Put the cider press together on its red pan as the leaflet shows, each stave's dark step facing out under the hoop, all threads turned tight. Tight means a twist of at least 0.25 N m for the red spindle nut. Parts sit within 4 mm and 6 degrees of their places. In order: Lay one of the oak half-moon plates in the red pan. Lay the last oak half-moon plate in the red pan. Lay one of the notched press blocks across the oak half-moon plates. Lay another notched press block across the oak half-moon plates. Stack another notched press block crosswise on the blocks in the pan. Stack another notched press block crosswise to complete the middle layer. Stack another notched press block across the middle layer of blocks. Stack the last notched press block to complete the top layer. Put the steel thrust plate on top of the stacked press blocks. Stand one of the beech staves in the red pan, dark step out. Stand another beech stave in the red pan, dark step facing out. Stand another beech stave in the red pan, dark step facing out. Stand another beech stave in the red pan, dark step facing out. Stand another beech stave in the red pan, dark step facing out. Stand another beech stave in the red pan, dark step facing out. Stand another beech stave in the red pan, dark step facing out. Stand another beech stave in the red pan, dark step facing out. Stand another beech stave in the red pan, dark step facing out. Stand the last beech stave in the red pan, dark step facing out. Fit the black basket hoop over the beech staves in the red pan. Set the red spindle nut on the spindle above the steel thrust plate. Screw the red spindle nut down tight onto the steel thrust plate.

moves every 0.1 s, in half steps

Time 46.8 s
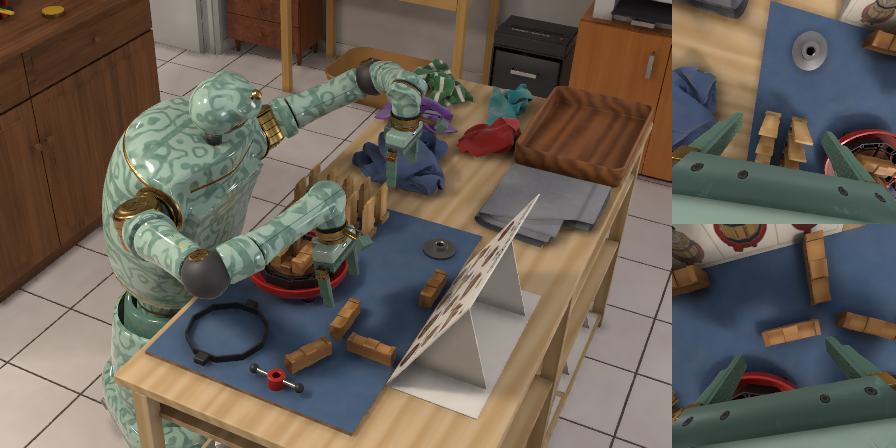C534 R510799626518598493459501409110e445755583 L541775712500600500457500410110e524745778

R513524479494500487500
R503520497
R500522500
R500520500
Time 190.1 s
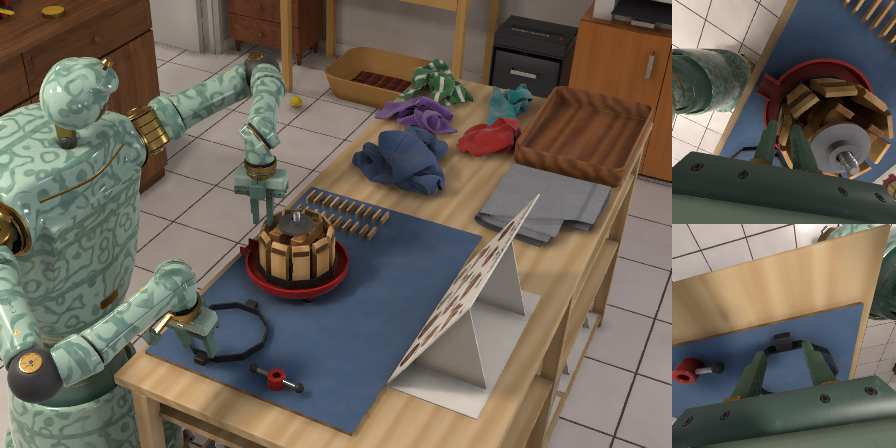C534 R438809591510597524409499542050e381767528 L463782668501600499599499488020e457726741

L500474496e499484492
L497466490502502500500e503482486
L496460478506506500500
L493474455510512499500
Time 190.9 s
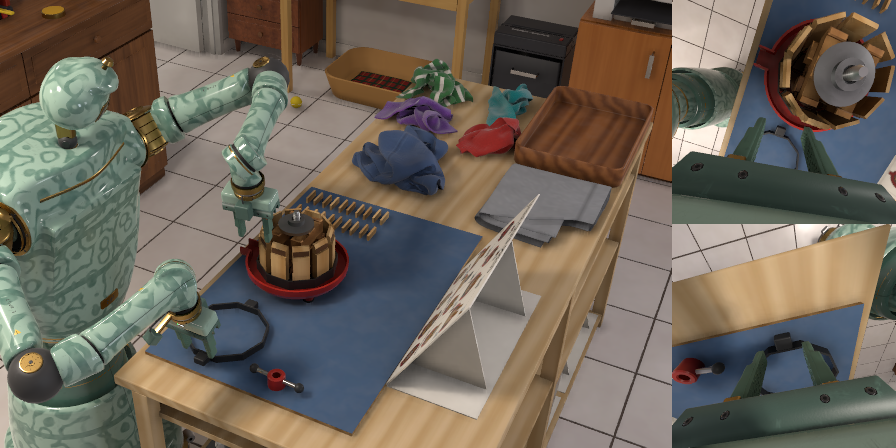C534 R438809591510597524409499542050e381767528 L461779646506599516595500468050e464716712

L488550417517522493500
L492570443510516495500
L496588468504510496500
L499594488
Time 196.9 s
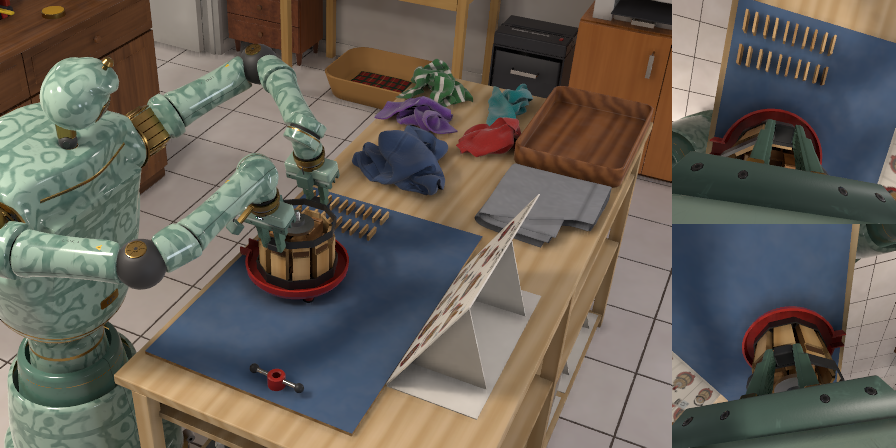C534 R472782643510596524410499543026e418745578 L493781687512597522590499457026e456720739

R498508498 L498510500
R498508500 L498510500
R498508500 L498510500
R500508500 L498510500
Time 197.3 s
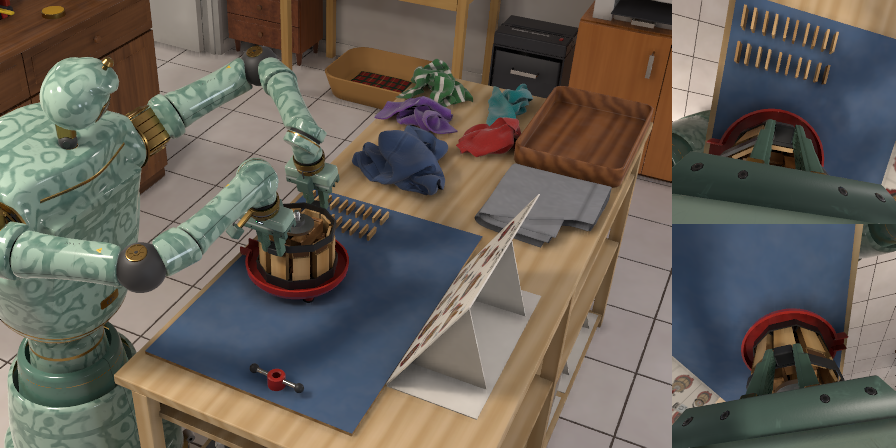C534 R472785643510597524410499543026e418747577 L493783686512597522590499457026e456721739

R500508500 L498510502
R498508500 L498510502
R498508500 L498510500
R500508500 L500510500
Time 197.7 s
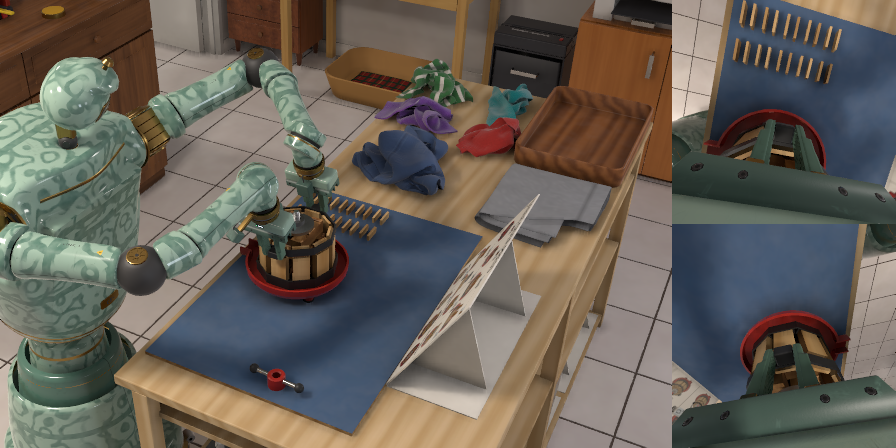C534 R472787643510597524410499543026e418748577 L493786687512597522590499457026e457723739

R500508500 L500510500
R500506500 L498508502
R498502500500502498500
hold
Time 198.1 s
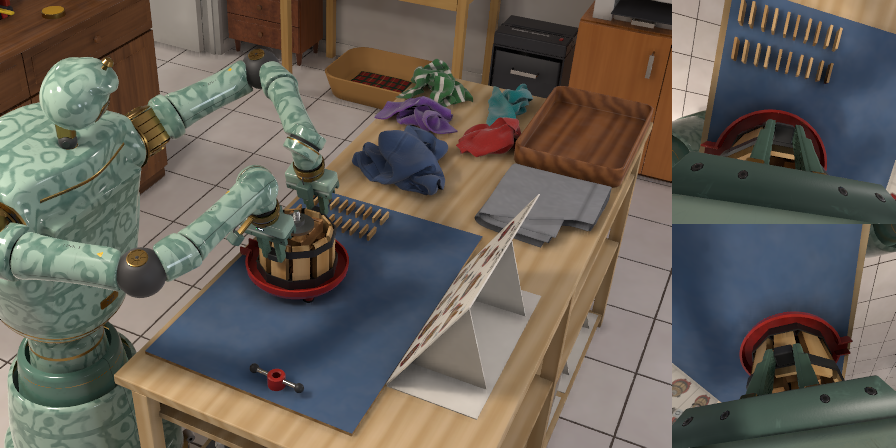C534 R472789643511596524410500543026e418749577 L493787687512597522590499457026e457723739

hold
L500498500
hold
hold
hold
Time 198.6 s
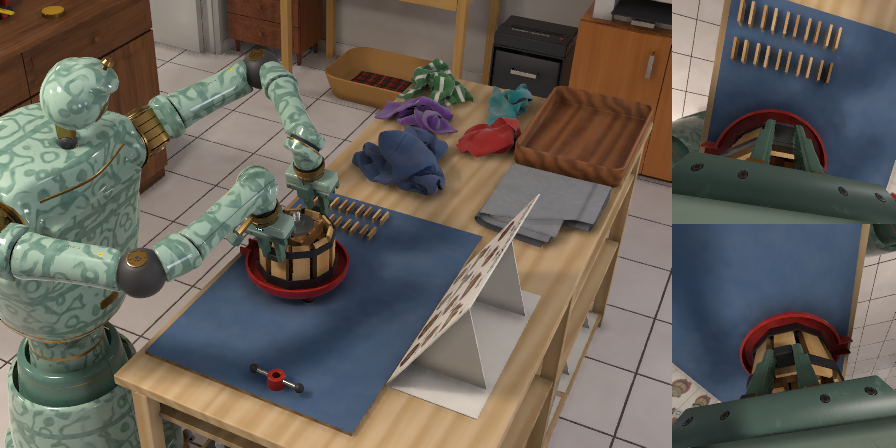C534 R472789643511596524410500543026e418749577 L493787686512597522590499457026e457723739

R500498500500502500514 L498498502500498500514
R500500500500500500500 L498500502500500500500
hold
hold
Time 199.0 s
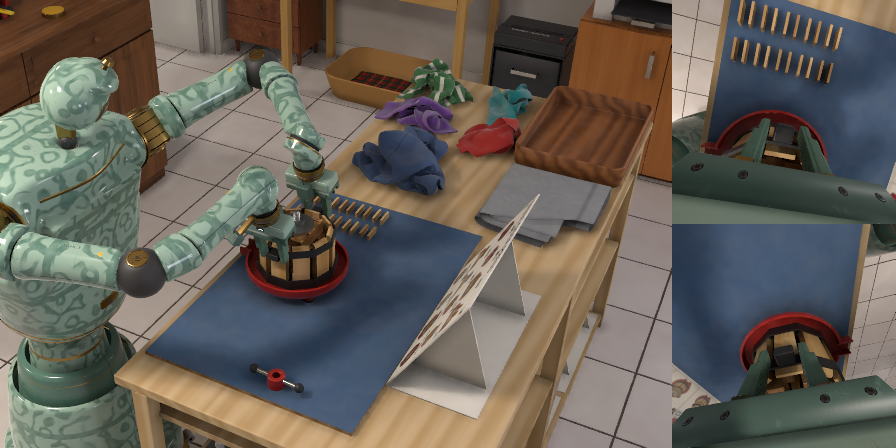C534 R472789643511596524410499543040e418749577 L493787687512597522590499457040e457723739

hold
R498490500 L498490500
R498478500 L498476500500498500500
R498472500 L498472500
R498478500 L500476500
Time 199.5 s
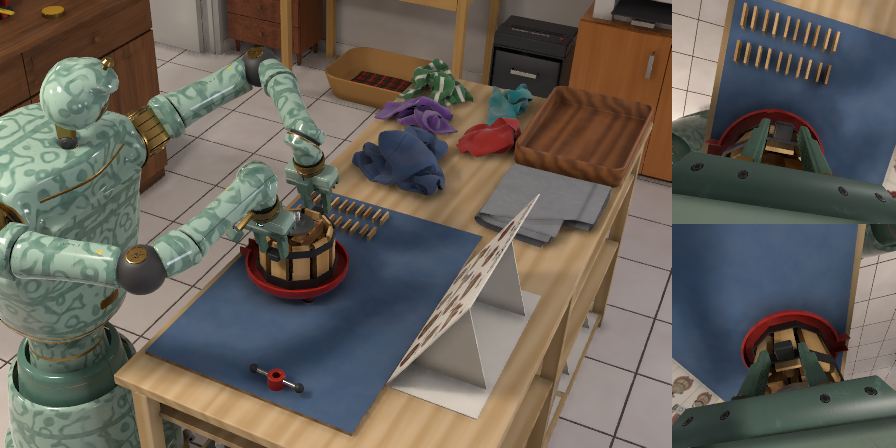C534 R472785643511596524410500543040e418747577 L493784687512597522591499458040e456722739

R492476493498498502500 L502468494500502502500
R481466481496496502500 L505450486498504502500
R470466472494494502500 L512444469494510504500
R464476465492492503500 L524450444487520507525
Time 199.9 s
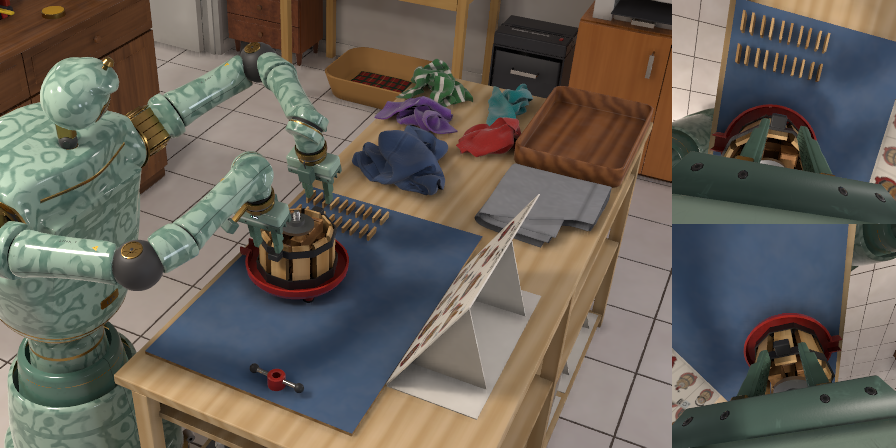C534 R468779639510597522409500541040e417743574 L494774683511597520589499454040e456718737

R470488470492492503500 L531472430485526511500
R481494481494494504500 L533494428485526511500
R475494478494494504500 L526504442487522509500
R462490463492490503500 L514504465492514503500
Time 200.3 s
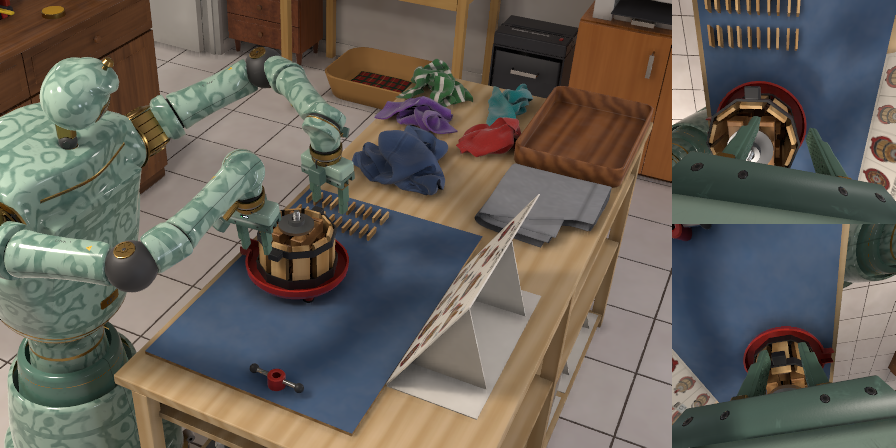C534 R463777634506598517407500536040e415740569 L501771669506599508579501439065e461717726

R446486444490486505500 L508506470494512504500
R431482429486482505500 L511510459494516506500
R422480418486480505500 L513518431491526507500
R420478416486478505500 L509526404491538507500
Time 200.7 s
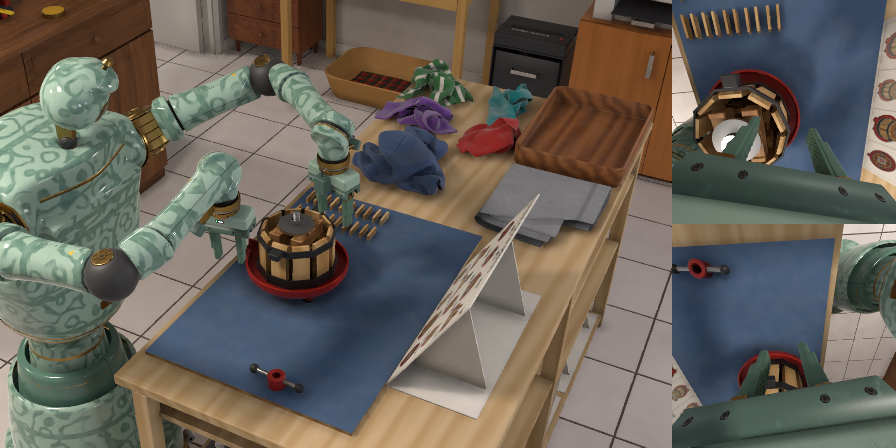C534 R450774620503600509403500525040e409735555 L504774659502600503570501429065e464719719

R418478416488478503500 L496532385496546504500
R418478416490478503500 L485534377498552500500
R418478416492478503500 L472534378500554496500
R418478416494478502500 L464534379503554492500
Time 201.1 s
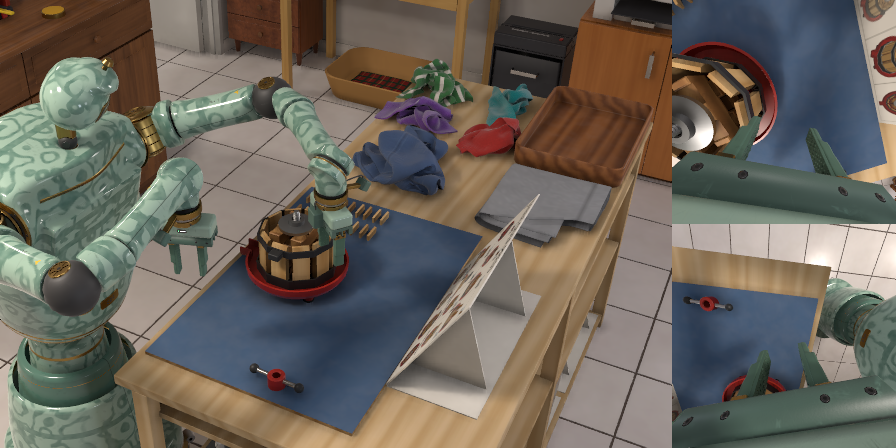C534 R433769602500600502400500509040e397730539 L501781634501600501540501408065e468722698

R418476418494478502500 L458534379503554488500
R419478418496478502500 L454532381501554486500
R423478424498480502500 L450532382499554484500
R432480433500482502500 L448532384497552484500
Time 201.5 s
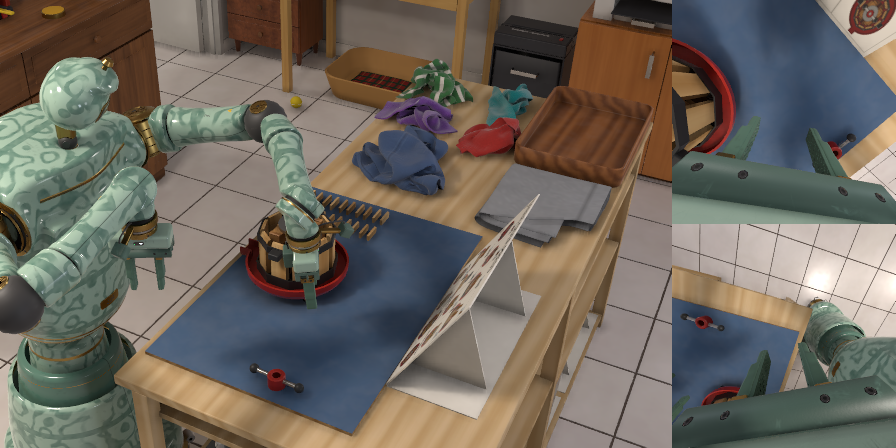C534 R416765584501600500400501493040e378727525 L492788608511599501501501400065e465726677

R447484450500486502500 L448534384497552484500
R466490468500490502500 L450536384495550484500
R481494483 L453538394493546485500
R492498493 L462540413495538488500
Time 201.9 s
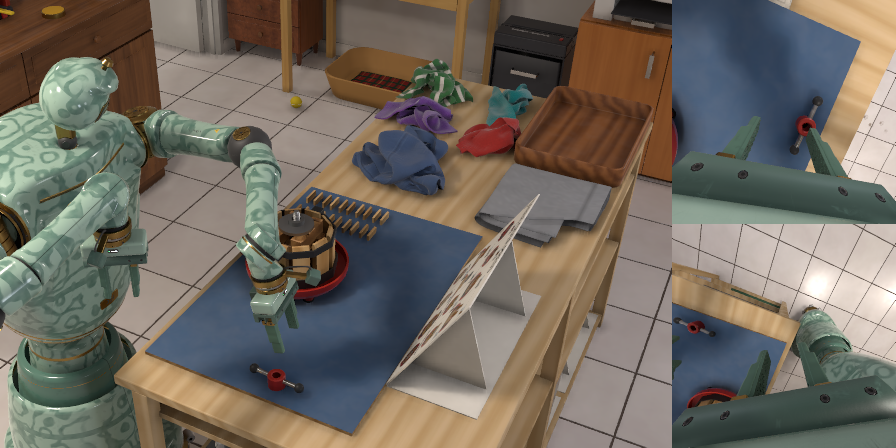C534 R408763576500600500401500485040e366726520 L481796584521598493466500406065e458732659

L474536440495526492500
L486528469496514496500
L495522490498506498500
L498522500
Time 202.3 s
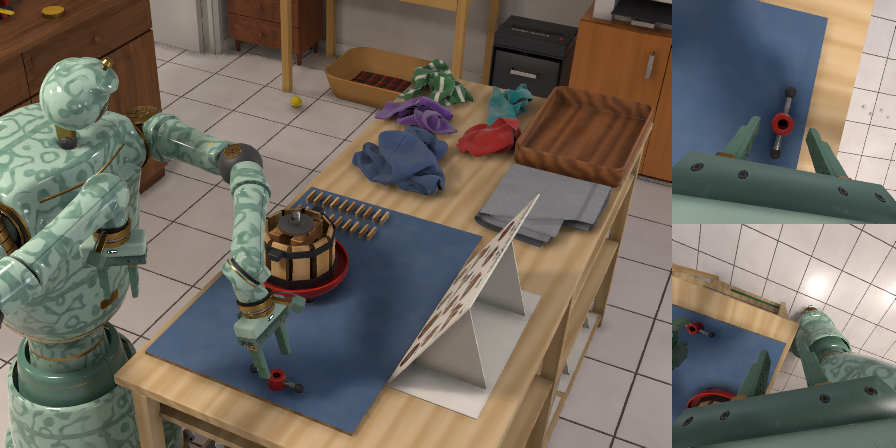C534 R408763576499600500401499485040e366726520 L478803576523597488454500411065e455737653

L498518502
hold
hold
L500498500
hold
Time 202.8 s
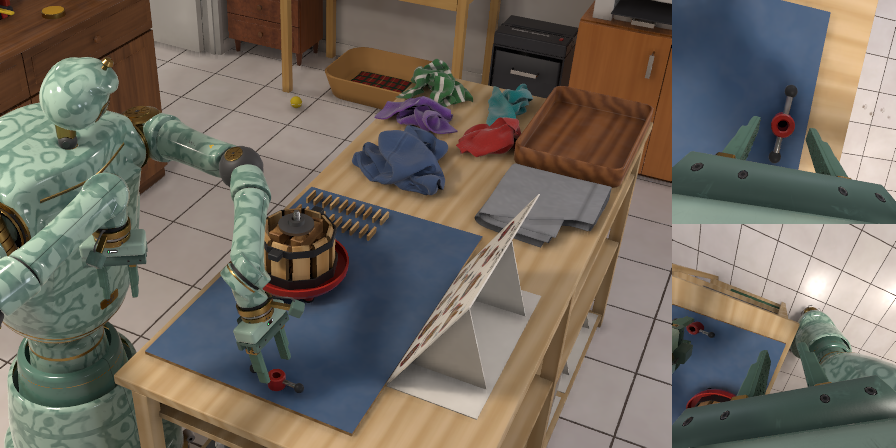C534 R408763576499600500401499485040e366726520 L478805576523597488454500411065e455739653

hold
L500502502
L500516502500502500500
L500530500500504500500
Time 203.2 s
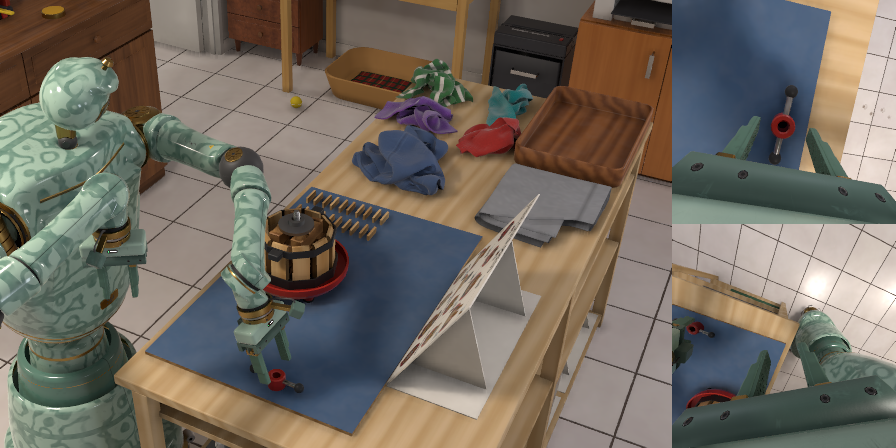C534 R408762576500600500401500485040e366726520 L478807576523597488453500412065e455740653

L498538500500504500500
L498536500500502500460
L498522502498500500460
L498506500498500500460
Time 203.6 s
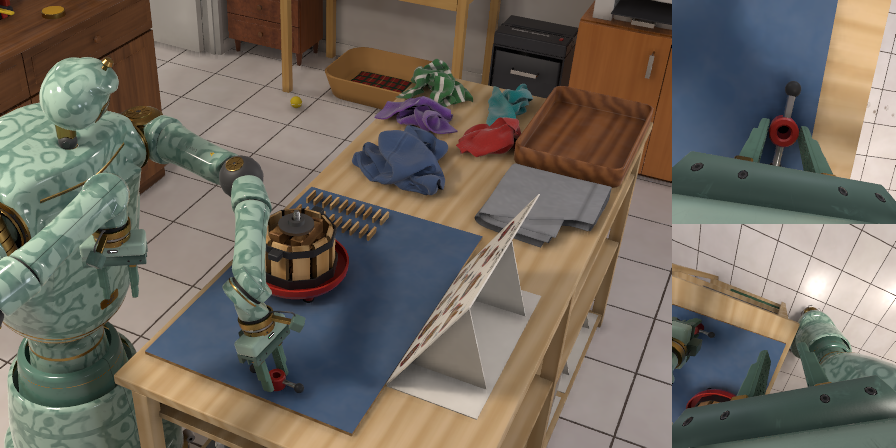C534 R408763576499600500401499485040e366726520 L478814576523597487452500412035e455744652

L500500500500500500490
L500498500500500500490
L500494500500500500490
L500486502
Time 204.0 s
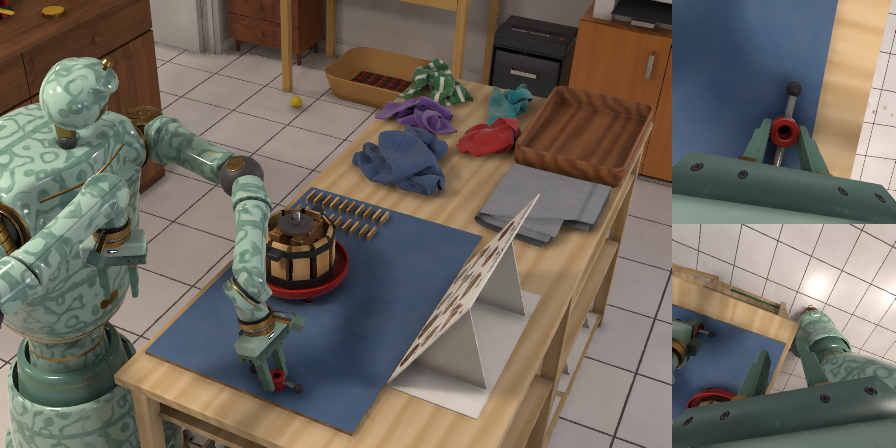C534 R408763576499600500401499485040e366726520 L478814576523597487452500412035e455744652

L499466510500494498500
L500448522500486498500
L505430550500466500500
L507422579500446502500
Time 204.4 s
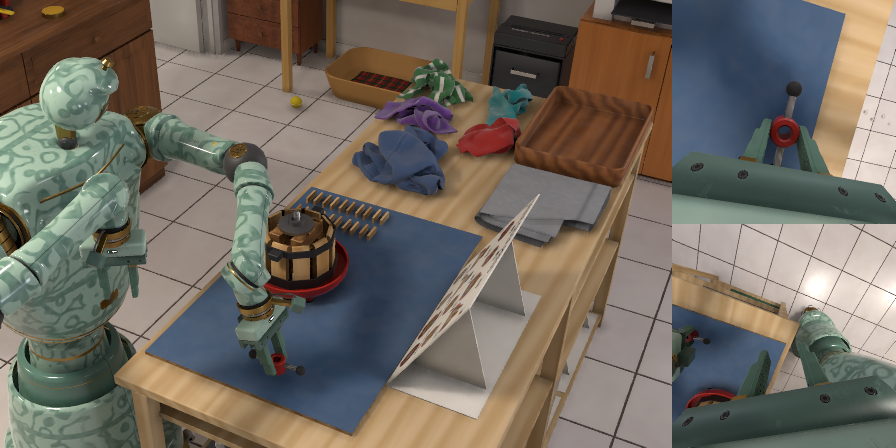C534 R408763576499600500401499485040e366726520 L478804581525596490463500407035e458736657

L509424603500430502500
L508430617500420500500e519428572
L509434623502414500500e515436577
L507434625502412502500e513448579
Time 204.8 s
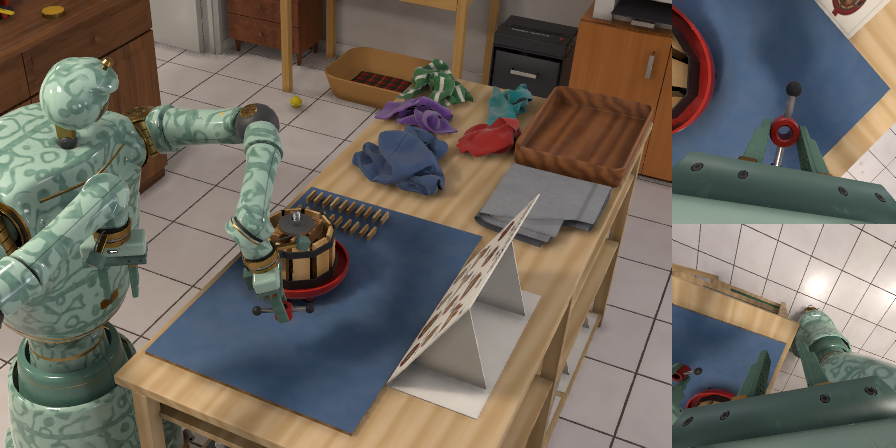C534 R408763576499600500401500485040e366726520 L480789604526596504518499402035e462722673

L505436627502412502500e508454585
Re504504500 L505438627502412500500e504458586
L503438625502412500500e498462586
L503440625502412502500e494466592
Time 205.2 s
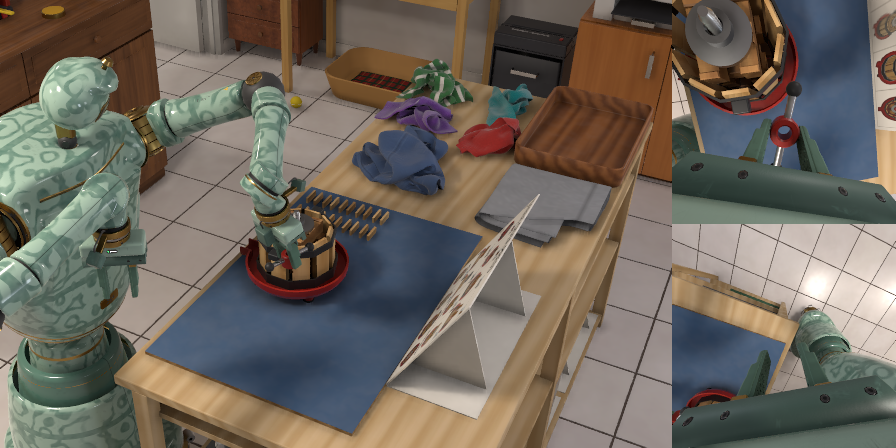C534 R408763576499600500401499485040e367727520 L481777631518597518574499433035e464713692

L503438623500414500500
L502440620500414500500
L500456608502422500500
L502472588502436502500
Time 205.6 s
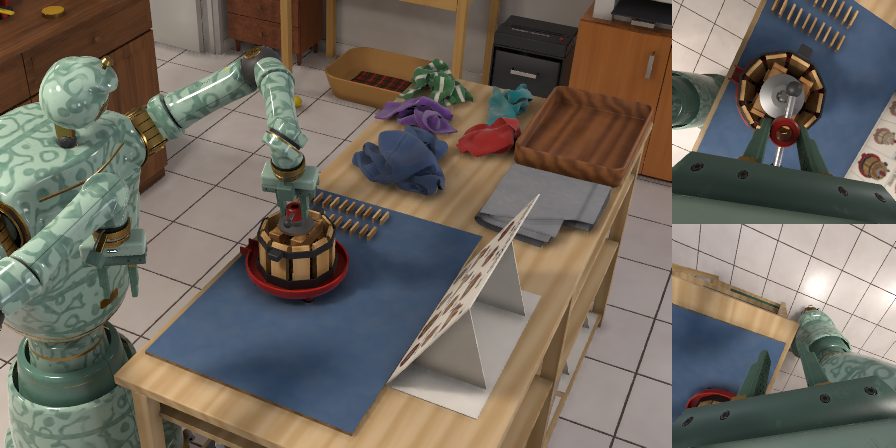C534 R408762576499600500401500485040e366727520 L482765656504597524599499487035e461709712

L500490558502458500500
L498504532502476500500
L499514512502490500500
L500518504
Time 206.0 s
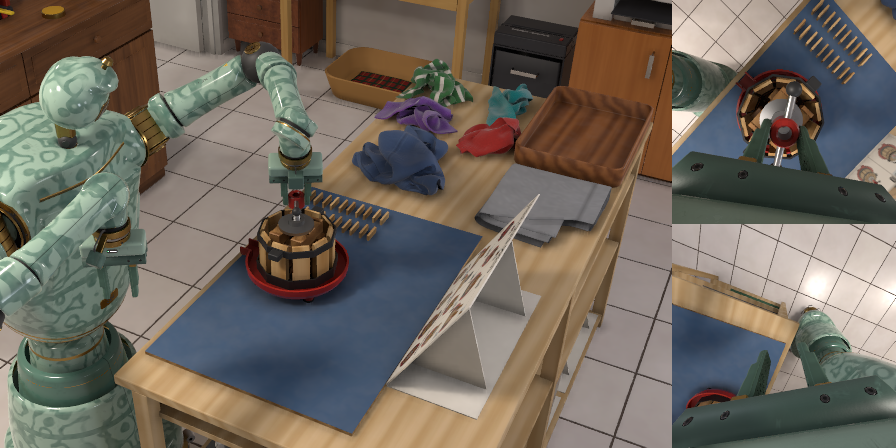C534 R408763576499600500401499485040e366727520 L482766664498597525600500508035e460710719

hold
L498502500
L498498500
hold
hold
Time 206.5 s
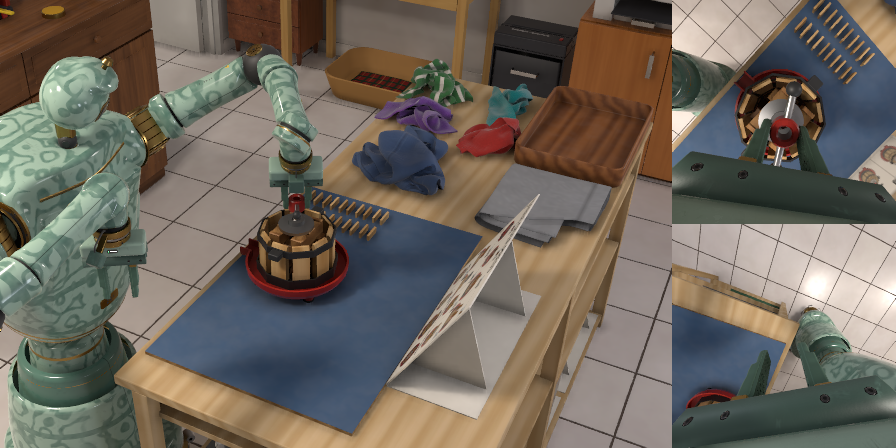C534 R408763576499600500401499485040e366727520 L482768664498597525600500508035e461711719

L498500500
L496504500
L496506502
L496508502
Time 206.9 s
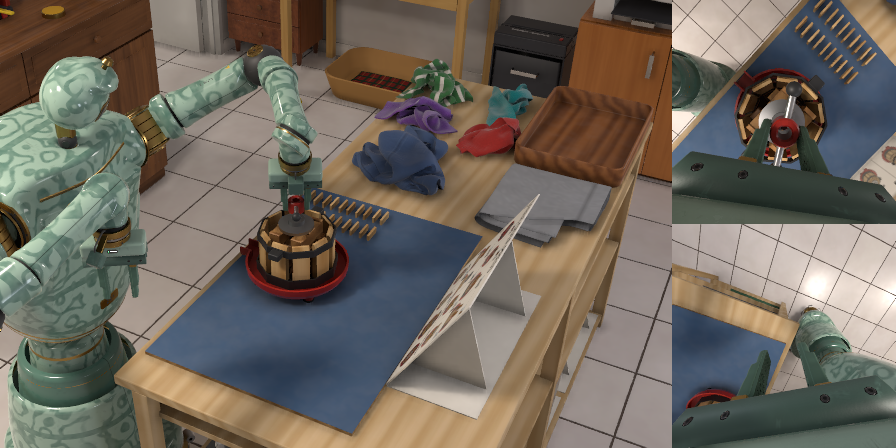C534 R408763576499600500401499485040e366727520 L482769664498597525600499509035e461712719

L496508500
L498506500
L496506500
L498496500
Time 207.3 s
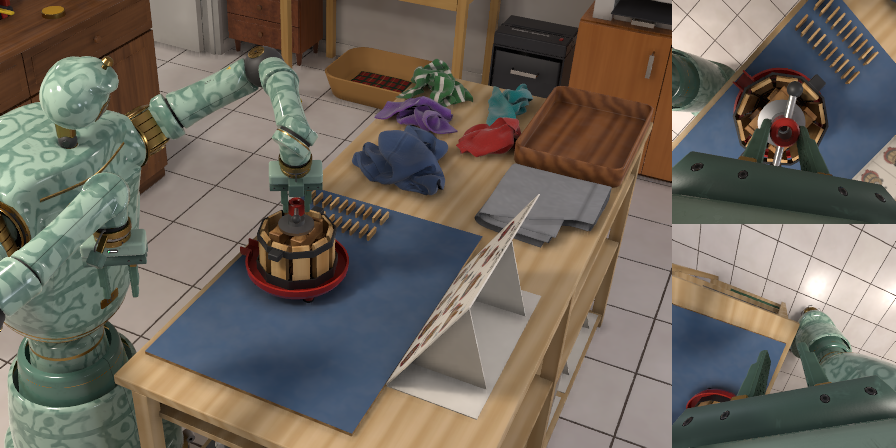C534 R408762576499600500401499485040e366727520 L482770664498597525600500508036e461713719

hold
hold
L496496500
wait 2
L496496500500516500500
L496496500500536500500
